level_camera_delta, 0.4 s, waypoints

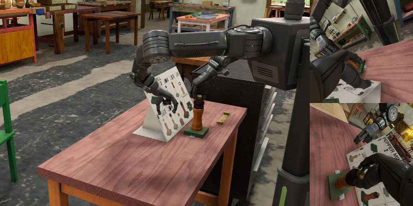R 228 507 1492, 2 100 0, -97 2 -25, 32, tips 13 17 105, 20 62 105, 5 62 105, -8 34 55, -18 33 50. L 73 538 1375, 12 99 -3, -97 11 -21, 50, tips 12 -8 105, 20 -70 105, 5 -71 105, -8 -34 56, -18 -33 51. Base. Camera 690, 1 34 94, 100 -4 0

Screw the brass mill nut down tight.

R497497503498400501501t500500500i500500500m500500500r500500500l500500500 L500500500500500500501t500500500i500501500m500500500r500500500l500500500 B500500500
